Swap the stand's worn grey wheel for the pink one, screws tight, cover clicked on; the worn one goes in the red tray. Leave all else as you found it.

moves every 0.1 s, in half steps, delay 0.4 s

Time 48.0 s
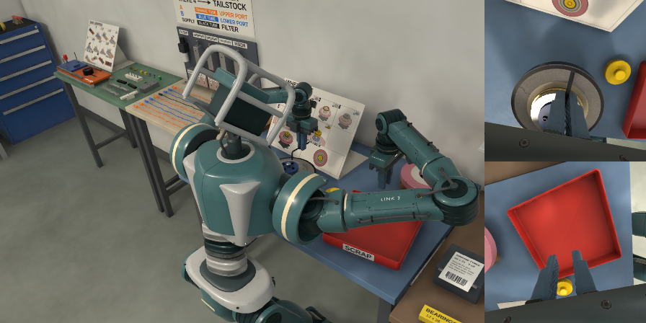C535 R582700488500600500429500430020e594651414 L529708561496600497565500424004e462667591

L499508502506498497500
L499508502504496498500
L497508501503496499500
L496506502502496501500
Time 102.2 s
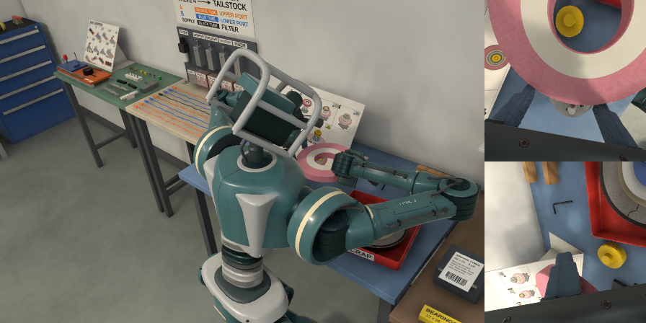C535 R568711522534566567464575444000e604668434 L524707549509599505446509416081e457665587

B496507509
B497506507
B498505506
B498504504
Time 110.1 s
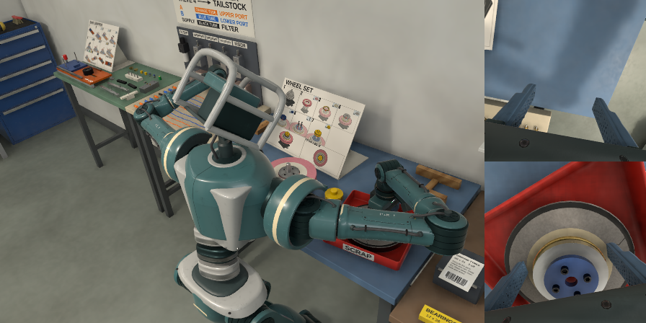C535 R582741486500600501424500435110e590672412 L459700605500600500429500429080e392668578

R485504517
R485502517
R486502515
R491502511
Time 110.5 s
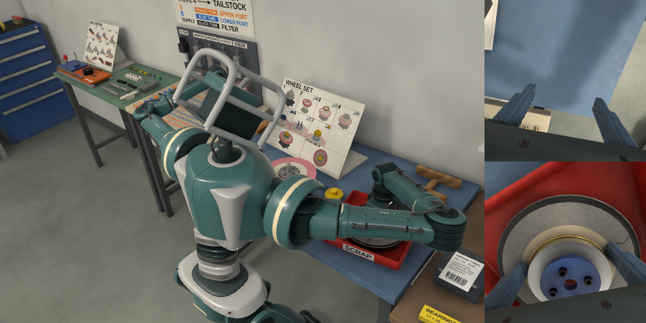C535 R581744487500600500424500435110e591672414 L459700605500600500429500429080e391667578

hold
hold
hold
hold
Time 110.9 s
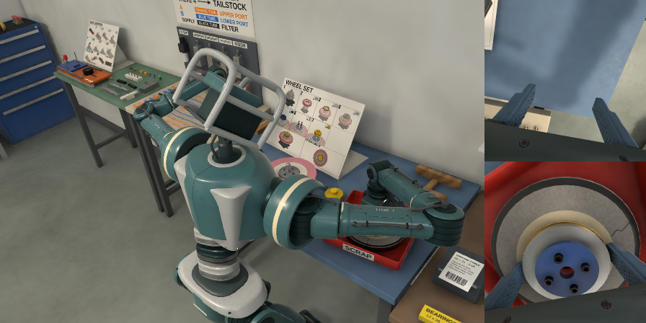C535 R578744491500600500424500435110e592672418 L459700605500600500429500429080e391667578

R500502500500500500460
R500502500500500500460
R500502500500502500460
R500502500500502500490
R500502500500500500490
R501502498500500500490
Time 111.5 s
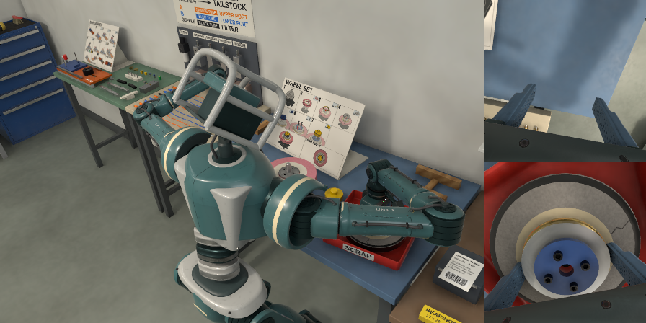C535 R578744491500600500424500435110e592673419 L459700605500600500429500429080e391667578

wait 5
R501496498
R501490498
R501480498
R500466500
R501452503
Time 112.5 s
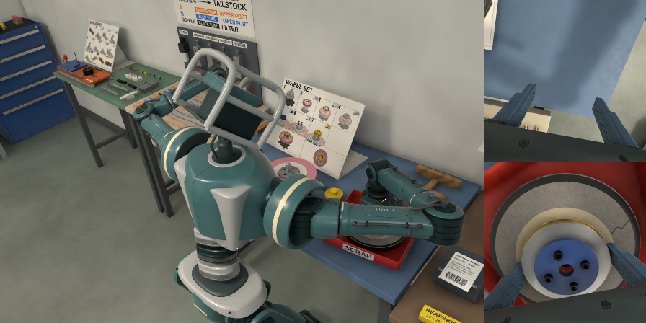C535 R578744491500600500424500435108e592673419 L459700605500600500429500429080e391667578

R499436502
R499422502
R500416500
R496416502e499468497
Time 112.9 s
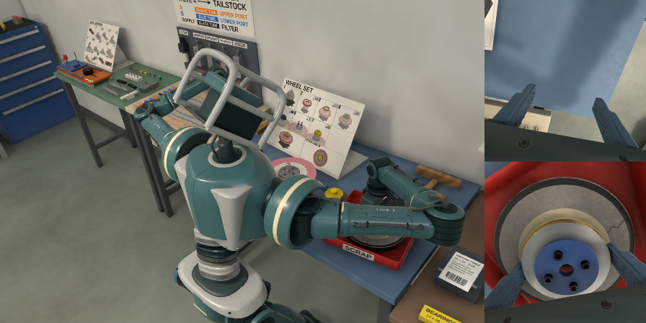C535 R578740491499600500424499435108e592672418 L459700605500600500429500429080e391667578

R491416507e500464504
R479420520
R464430532
R449452546501502498500 L499500502
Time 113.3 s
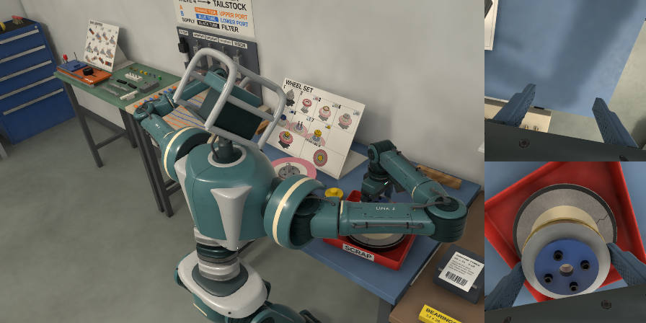C535 R578724491499600500424499435108e592667417 L459700605500600500429500429080e391667578

R438474556
R432486562500502500500
R431492564500504500500e493482589
R431494564e488482586
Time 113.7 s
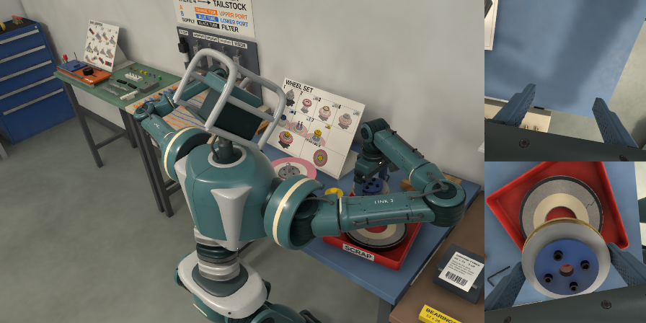C535 R572709496500600500423500436108e592660422 L459700605500600500429500429080e391667578

R432494562502502501500e482486585
R432494562e476488583
R432492562500502500500e470490585
R432492562500504500500e464488583
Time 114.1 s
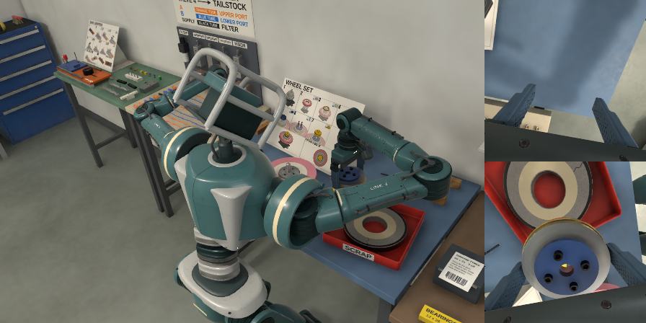C535 R556708512500600500422500438108e591656446 L459700605500600500429500429080e391667578

R432492562e460490578
R433494560500502500500e454492577
R432494562e452496572
R432492562502502501500e446496570
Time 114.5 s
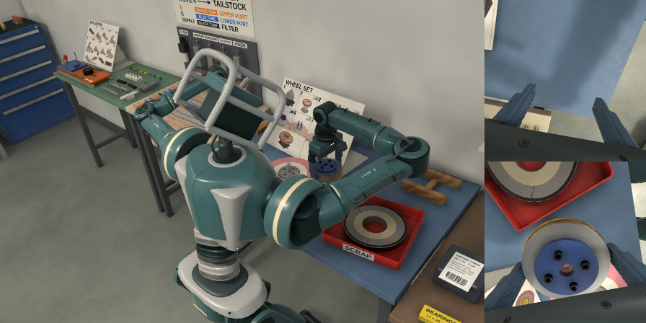C535 R540708526500600500420500440108e584654465 L459700605500600500429500429080e392667578

R435494561503504499500e443496564
R443502552e446500554
R457510540e456504541
R478516522e477510523
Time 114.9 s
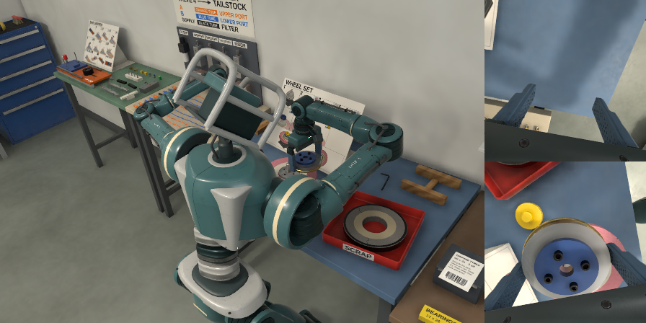C535 R527708538500600500420499440108e576654478 L459700605500600500429500429080e392667578

R494518506e496512507
R503510499e503506499
R503498499e500498500
Re501498498
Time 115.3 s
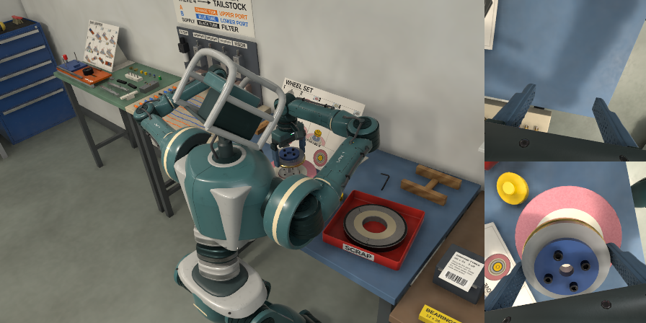C535 R515712549500600500419501442108e564655491 L459700605500600500429500429080e391667578

hold
hold
R497498498499502502500
R495504497
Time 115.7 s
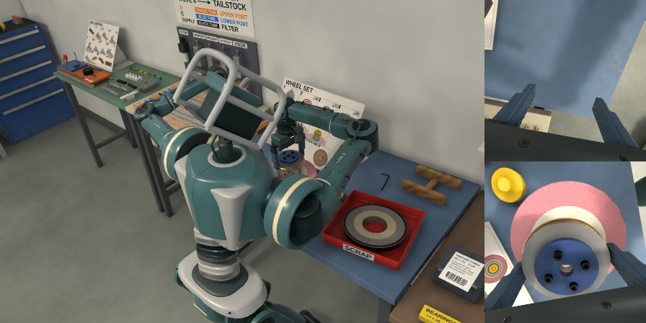C535 R516714549500600501419500442108e564656491 L459700605500600500429500429080e391667578

R497508498
R498510499
R498510499
R498508499
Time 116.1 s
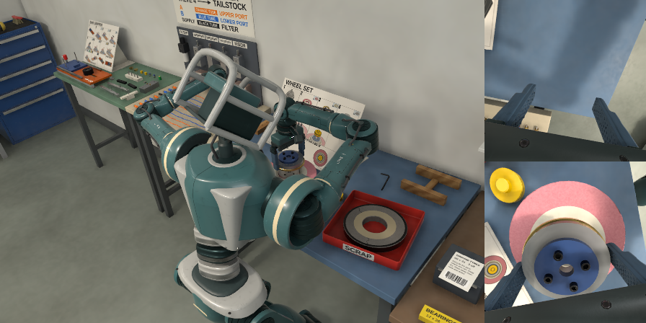C535 R515715549499600500418500443108e564657491 L459700605500600500429500429080e391667578

R501508498
R501508498e499500502
R501508498e499502502
R501508498e499504502
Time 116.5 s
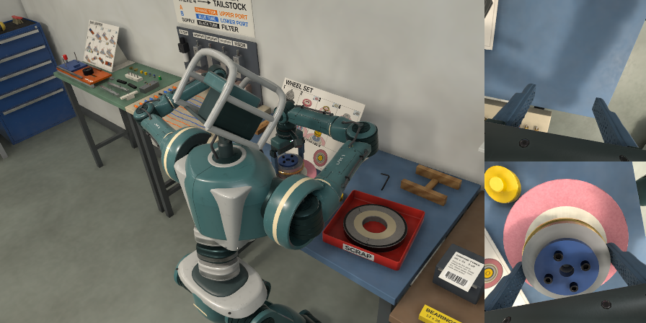C535 R515719549499600500418500442108e564659492 L459700605500600500429500429080e391667578

R500510500e499506502
R500508500e500502500
R500508500e499504502
R501506498e499504502
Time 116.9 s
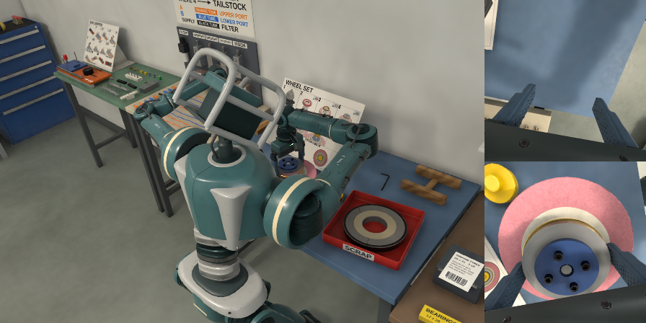C535 R515722549499600500418500442108e564660492 L459700605500600500429500429080e391667578

R503504499501492498500e500500500
R503498499501486498500e500498500
R503496499500490500500
R503496499500498500500
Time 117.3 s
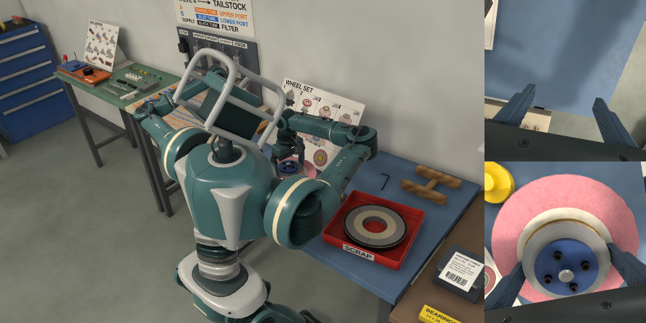C535 R515726549499600500418499442108e564662492 L459700605500600500429500429080e391667578

R503496499500514500500
R503496499500526500500
R503496499498520499500
hold
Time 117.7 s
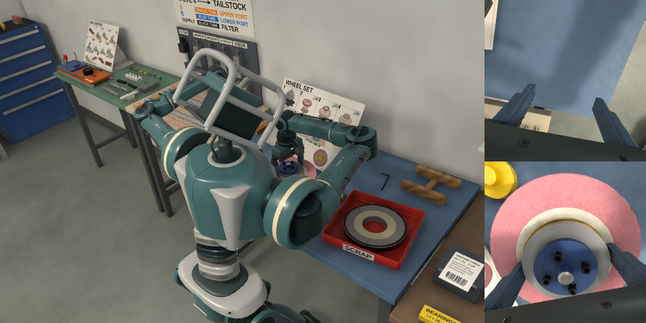C535 R515726549500600501422500437108e564662492 L459700605500600500429500429080e391667578

R503496499500496500500
R503496499500488500500
hold
hold
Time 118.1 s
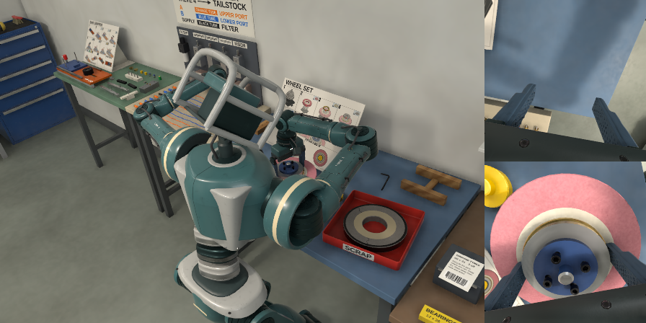C535 R515726549500600500415500447108e564662492 L459700605500600500429500429080e391667578

R503502502500498500514 L533502473500506500500
R504496505 L566502444500514500500
R502478504 L587504429499516502500
R504454500e499470497 L593506423499516502500e573490534
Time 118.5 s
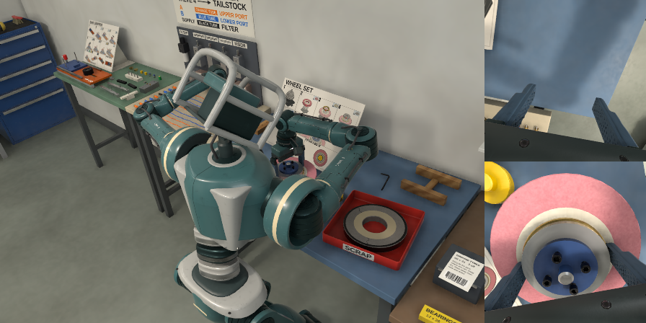C535 R515726549500600501418500443108e564663492 L459700605500600500429500429080e391667578

R514426492e509454485 L594504421500518500500
R523416474500498500500 L594502421500518500500
R550440444498496499500 L595504420498518499500
R580472417498494499500 L594506421498518499500
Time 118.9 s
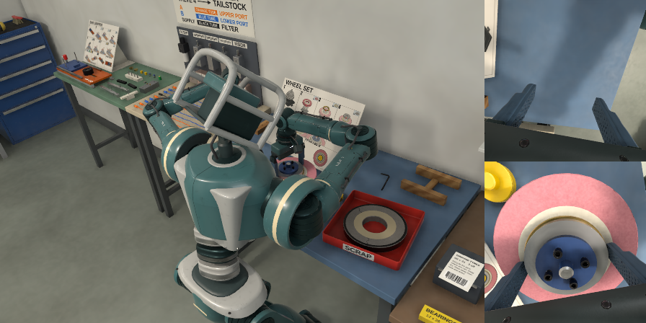C535 R515721550500600501418500442110e564660492 L477701590500600500422500438080e404666584

R594486405500492500500e579492396 L596506422500518500500
R593488404500492500500 L591508426500516500500e611494502
R591488403497494501500 L565526446500512500500e576498497
R593488404497494501500 L535542470e539514498
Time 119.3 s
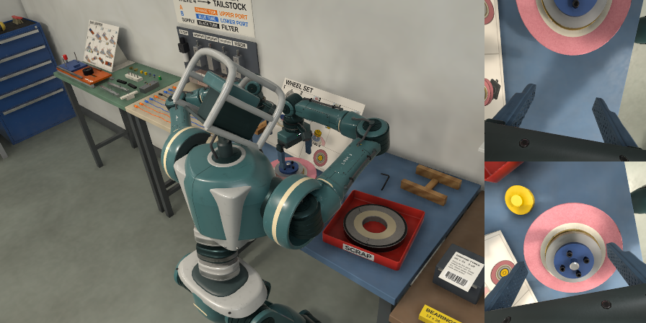C535 R526708538500600501420501440110e574653480 L498702572500600500414500449080e426665590

R593488404498492499500 L513532489499502497500e513514498
R592488406498492499500 L504510498e500504500
R593488404498494499500
R590488405500494500500 L500500500500500500500
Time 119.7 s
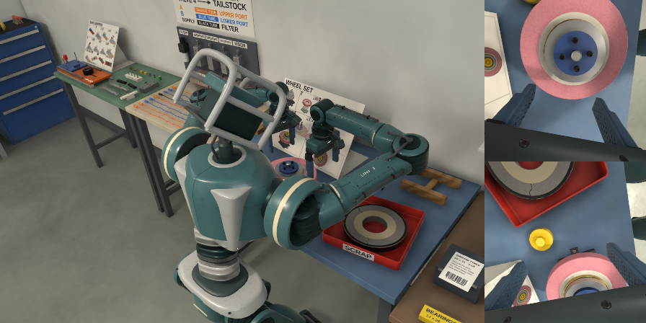C535 R544705520500600501423500437110e586653461 L512706560499600501410499457080e443664590

R582490414497494501500
R569490427497494501500
R541496459
R513500487
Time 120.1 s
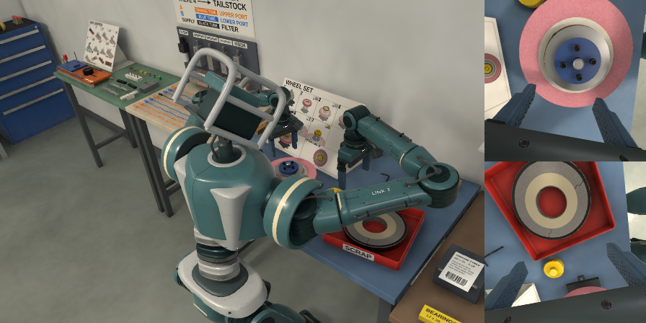C535 R567701496500600502427501432110e592657425 L513709560500600500409500458080e444666590

L499500502
hold
R502502504500502500460 L500502500500500500475
R511508521500514500460 L500516500
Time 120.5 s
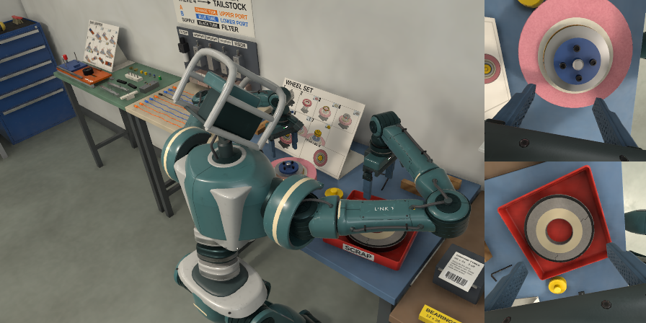C535 R577700486499600501428500430110e590659413 L513709559500600500409500458080e444666590

R517516538500526500460 L499532502
R520520552500532500460 L499538502
R523522556500536500460e507494551 L499536497
R524522557500538500461 L500522477
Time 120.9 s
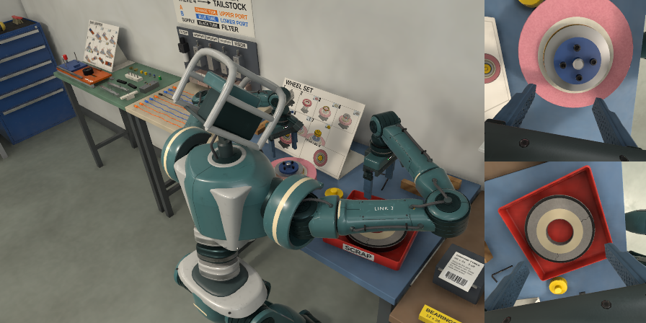C535 R578701488499600501425500434097e590659415 L513710560500600500409500458070e444667590

R523522558500538500500 L499508455
R523524556500538500500 L501500444
R523522556501536498500 L501498444
R524520557501536498500 L497498447
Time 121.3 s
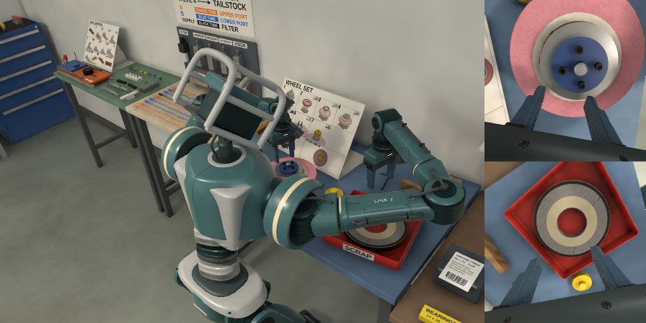C535 R583706500499600500410500456061e592659425 L513718558500600500409500458055e444670590

R522520553502538501500 L487500452498504503500
R519520554503538499500 L480500439
R518518555501536498500e491500553 L487498441
R523522556500536500500 L509502485
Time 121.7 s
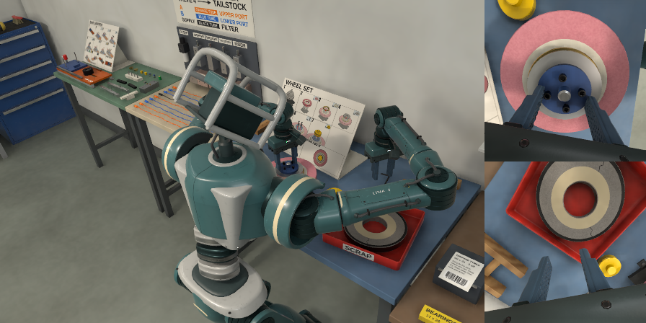C535 R588711511500600500402500480040e593660434 L515718549502600501410502457058e449670589

R521518555501538498500 L520502528
R520520556501538498500 L519500558
R525524559502536501500 L510500562e475494506
R524524557502536501500 L505500550
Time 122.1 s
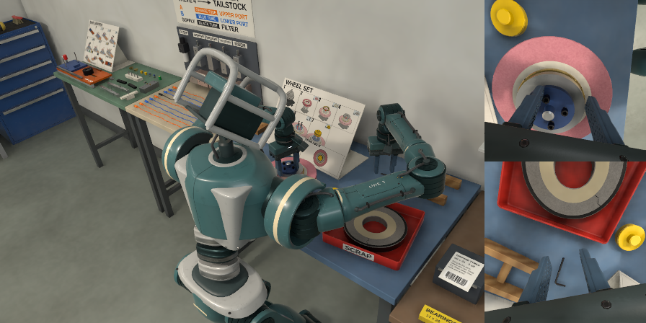C535 R593716524499600500400499509040e591661447 L515717540502600502409503458057e455670588

R523528556500536500500 L511498548
R522552546500528500500 L518500560
R515568530501518498500 L501500552
R507570516501510498500 L490498517
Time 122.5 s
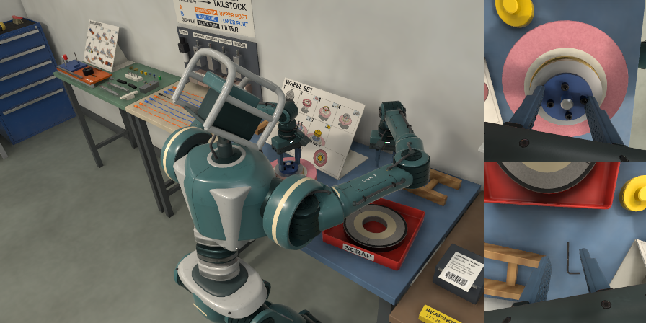C535 R597720536499600500407499537040e588663460 L516718549498600499409498459057e453670588

R505568508 L480498471
R503540499 L477500437
L488498439
L494500452
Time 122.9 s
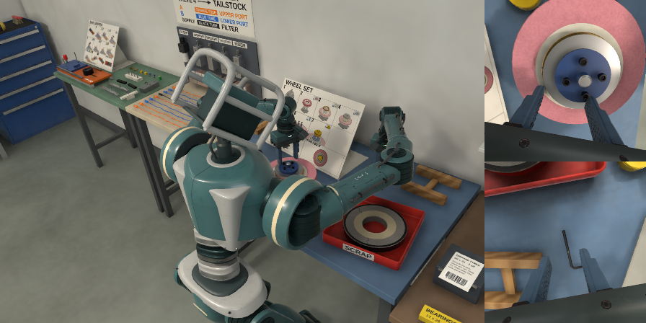C535 R601734544500600500416500554040e582671472 L516718559499600500409499458055e447670590

L487502452
L480500439
L488500442e532492494
R500500500e499494502 L510500483e523494497
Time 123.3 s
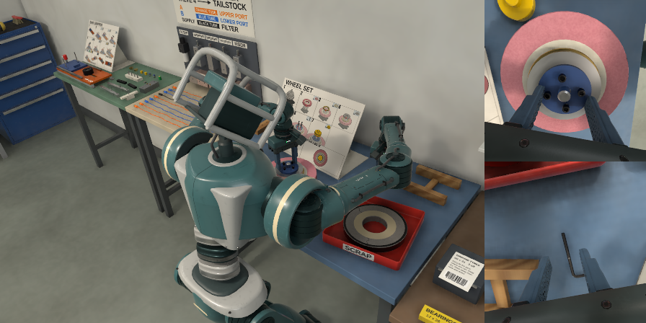C535 R602739545500600500416500554040e582674472 L515717549502600501410502457058e449671589

L520500528e503502499
L519500558e486502503
L509502559e475502506
L504500547e478500505
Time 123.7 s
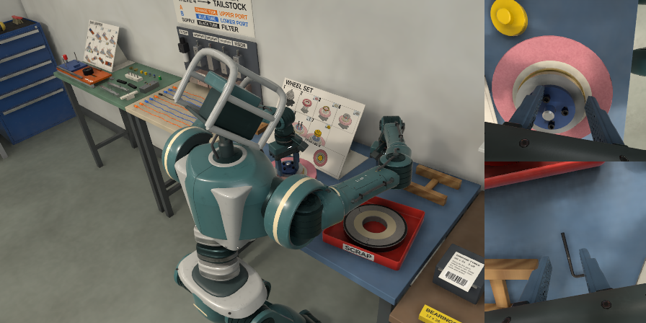C535 R602740544500600500416500554040e582673472 L515718541501600501409502458055e456670588

L512500547
L518500560
L503500553
L489496519
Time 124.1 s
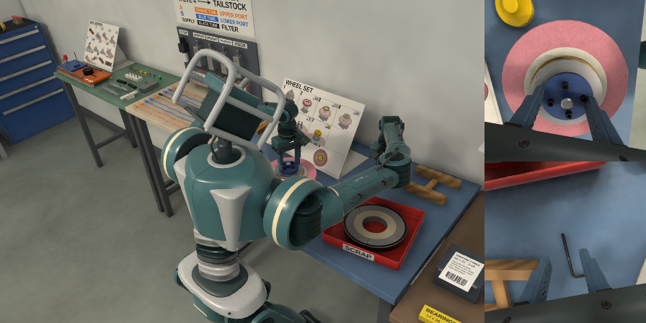C535 R601738544500600501416500554040e582673472 L516718550498600499409498459057e452670589

L480498471
L477502437
L488498442
L497500463
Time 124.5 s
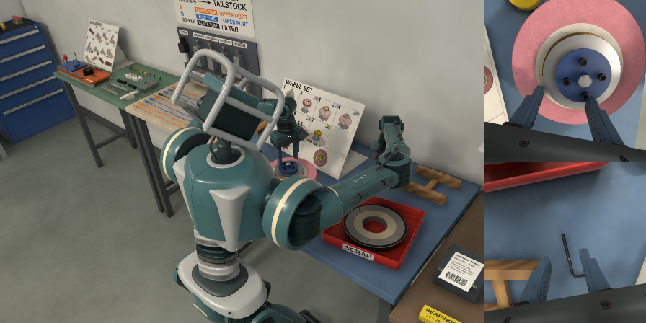C535 R601739544500600500416500554040e582673472 L516717559499600500409499458055e447670590

hold
hold
L486500489
hold
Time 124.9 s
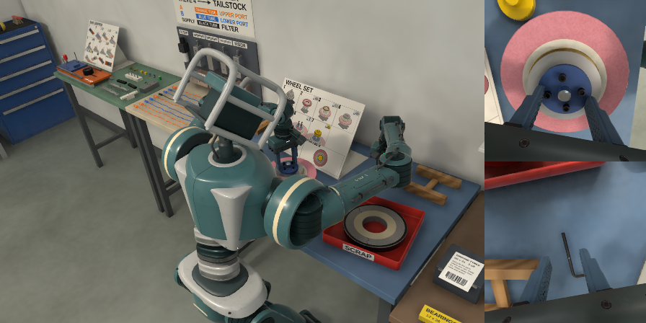C535 R602739545500600500416500554040e582673472 L514717549501600501410502457057e449671589

hold
R497496498
R496494495
hold
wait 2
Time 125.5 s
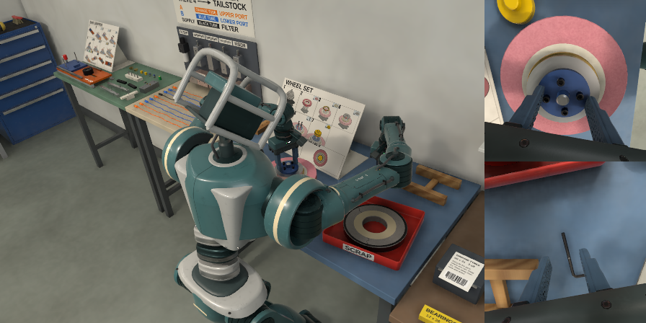C535 R601739545500600500416500554040e582673472 L515718549502600502409503458057e450671589

R491516492500500500480 L483500478
R487536487500502500500 L482500464
R488540486 L481502439496502507506
R491532488 L481502430
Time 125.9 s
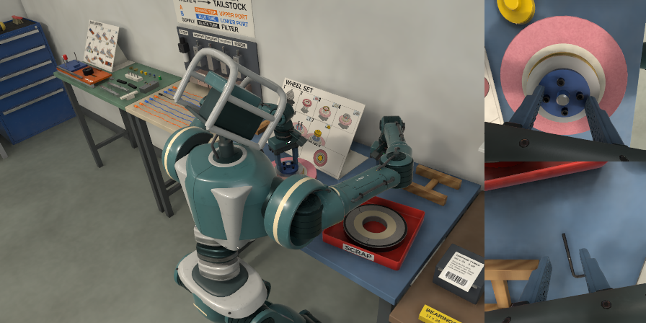C535 R601739544500600500416500554040e582673472 L515718549502600502409503458057e450671589

R496526495500502500500 L509500482e522496495
R495520497 L518500527e499494502
R496514500 L519500558
R502516501 L511500560
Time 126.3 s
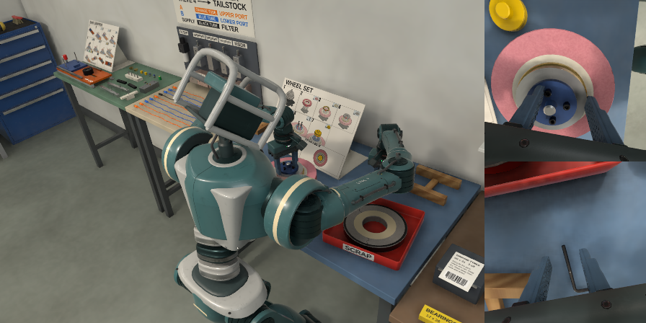C535 R599746542500600500416500555040e583676470 L514718542502600502410503456058e453671588

R503510499 L505500550501500498500
L513500548
L517500557
L501500552
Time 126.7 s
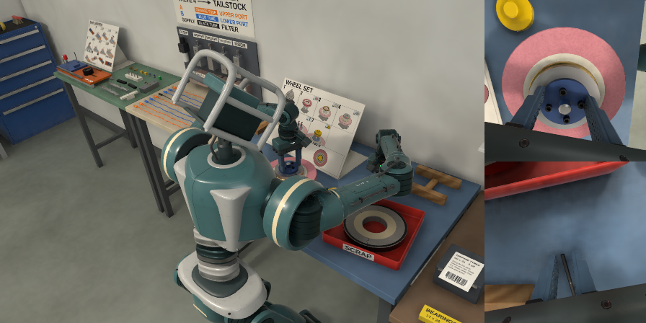C535 R598751541500600500417500556020e583679470 L517718547499600499409499458056e454670588

L490498520
R502504504 L480498472
L475500436
L488500439
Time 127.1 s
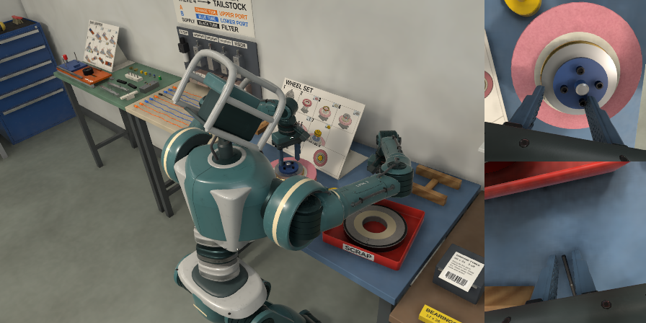C535 R598751541500600500417500556020e583679470 L516718556498600499409498459057e450670589

L497502451
L489502452
L482502440
L488502442
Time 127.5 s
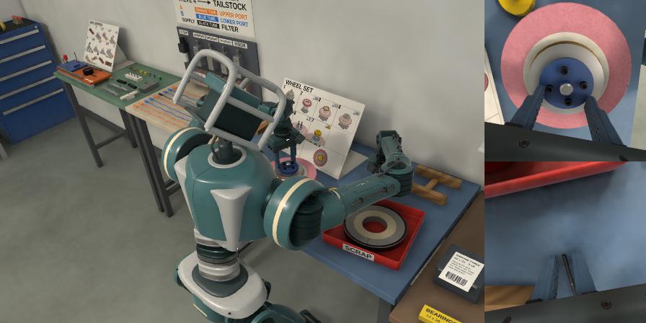C535 R599751542500600500417500556020e583679470 L514717550502600501410502457057e449671589

L510502483497502505500e522494495
L518502527
L518500560
L510500562
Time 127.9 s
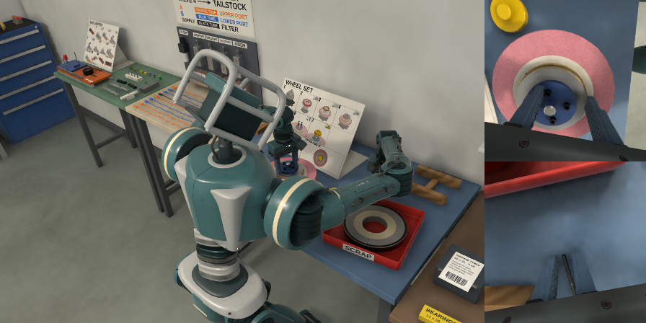C535 R599751542500600500417500556020e583679470 L515717541503600502410504457057e455671588

L503500549
L510500546
L514498558
L500500551
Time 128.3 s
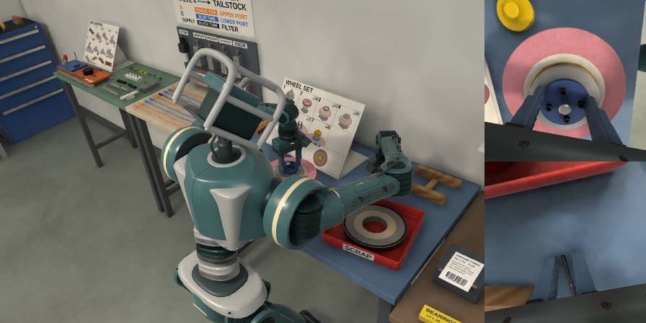C535 R598751541500600500417500556020e582679470 L517718547499600500409499458056e454670588

L490498517
L483500471
L482500438
L490498438
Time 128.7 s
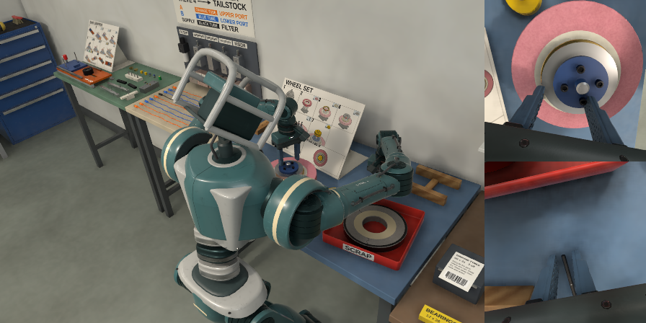C535 R598751541500600500417500556020e582679470 L516718557498600499409498459057e450671589

L497500454
L490502454e521492496
L484502441e527492493
L494500445e534498490
